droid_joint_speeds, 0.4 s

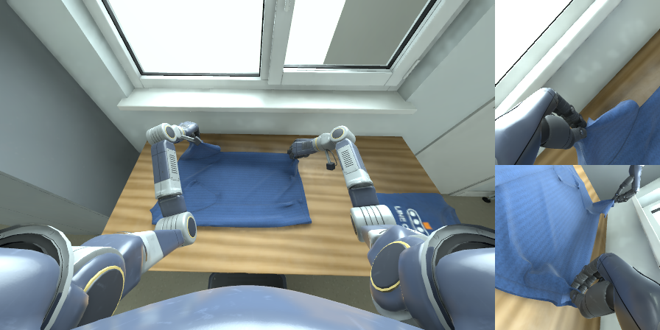R joints 38 42 -44 57 67 -74 -99, 584 -234 873, 31 -1 -95, 9 100 2, 0, tips 16 44 121, 20 58 125, 3 57 125, -12 51 122, -28 53 109. L joints -1 29 15 79 14 -64 -32, 629 236 944, 20 0 -98, -95 25 -20, 0, tips 15 -40 125, 21 -52 126, 6 -50 126, -13 -47 122, -28 -48 109. Torso joints 668. Base. Head 0 56. Camera 106 0 1517, 56 0 -83, 0 -100 0

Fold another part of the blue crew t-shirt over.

[0.00, 0.00, 0.00, 0.01, 0.00, -0.01, 0.01, 1.00, 0.000, 0.000, 0.000, 0.000, 0.000, 0.000, 0.000, 0.000, 0.000, 0.000, 0.000, 0.000, 0.000, 0.000, 0.000, 0.00, 0.01, 0.00, 0.01, 0.00, -0.01, 0.00, 1.00, 0.000, 0.000, 0.000, 0.000, 0.000, 0.000, 0.000, 0.000, 0.000, 0.000, 0.000, 0.000, 0.000, 0.000, 0.000, -0.004, 0.000, 0.000, 0.000, 0.00, 0.00]
